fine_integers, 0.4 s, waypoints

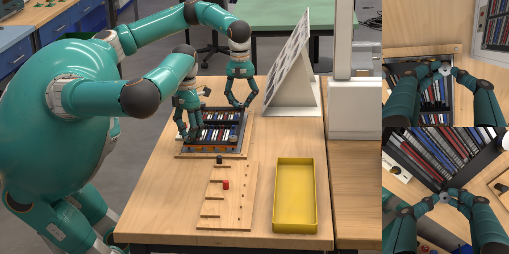R 392 -167 53, 0 0 -100, 69 -73 0, 15, tips 0 -20 144, 12 12 145, -12 12 146. L 539 91 52, 0 1 -100, 98 -19 0, 14, tips 0 18 144, 12 -15 146, -12 -12 146. Base. Camera 576 -1830 779, -10 92 -39, 100 8 -6
39180,-16663,5306,-29175,-11567,46,1467,0,-1956,14437,1151,1197,14542,-1152,1244,14641,53916,9140,5247,-24168,-19949,-40,1450,0,1802,14432,1152,-1515,14602,-1152,-1200,14598,0,0,0

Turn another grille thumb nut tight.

39153,-16604,5290,-31215,3265,13,47,0,-386,13837,1151,92,14090,-1152,-130,14107,53989,9214,5245,-30645,-6558,-46,0,0,282,13801,1152,-226,14133,-1151,-27,14155,12,9,2
